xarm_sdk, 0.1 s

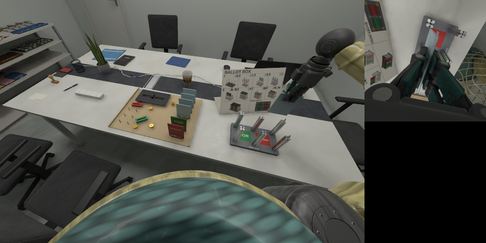R 452 -630 302, 0 1 -100, -86 51 1, 3. Base. Head -15 51. Camera 123 -22 711, 61 -16 -78, -26 -97 0
arm.set_servo_cartesian([452.1, -629.7, 302.0, 179.7, 0.4, -120.4])
arm.set_gripper_position(24)
base.move(0.0, 0.0, 0.0)
head.move(-14.9, 51.0)

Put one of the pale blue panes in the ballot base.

arm.set_servo_cartesian([449.6, -634.5, 288.8, 179.8, 0.1, -120.4])
arm.set_gripper_position(3)
base.move(-0.1, 0.0, 0.0)
head.move(-14.8, 51.0)
